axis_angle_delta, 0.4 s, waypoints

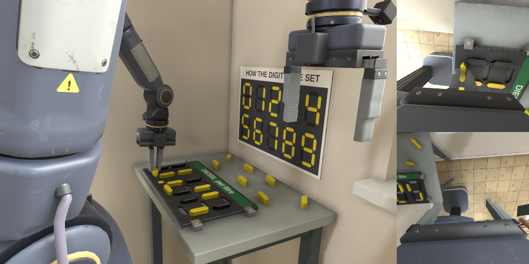R 422 -170 277, 0 0 -100, 0 -100 0, 110. L 345 369 33, -9 1 -100, 100 -2 -9, 13. Base. Camera 102 -439 360, 42 87 -25, 90 -44 0

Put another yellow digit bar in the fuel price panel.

right position: 0.0 0.0 0.0
left position: 0.1 0.0 -1.1; rotation: -0.65 0.75 0.12 0.5; gripper: 2.3
base: 0.0 0.0 0.0
